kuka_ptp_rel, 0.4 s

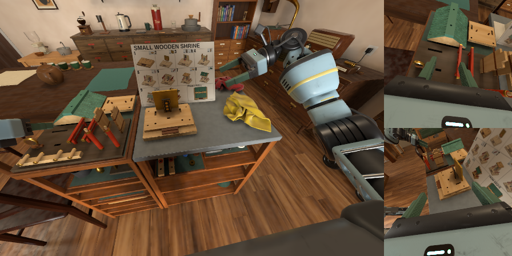R joints 101 34 -30 64 -73 89 -55, 657 -218 1027, 14 89 -45, 99 -16 -1, 110. L joints 123 80 -91 113 -123 50 45, 597 437 931, 77 0 -64, 0 -100 0, 54. Torso joints 331. Base. Head -10 46. Camera 218 -14 1232, 68 -12 -72, -17 -98 0

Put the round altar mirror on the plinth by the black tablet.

R: PTP_REL {A1 0.03, A2 -0.03, A3 -0.01, A4 -0.13, A5 -0.01, A6 0.02, A7 -0.07}
L: PTP_REL {A1 -4.79, A2 5.83, A3 -0.63, A4 -7.27, A5 7.29, A6 -10.90, A7 -13.25}
L: GRIP(56.1)
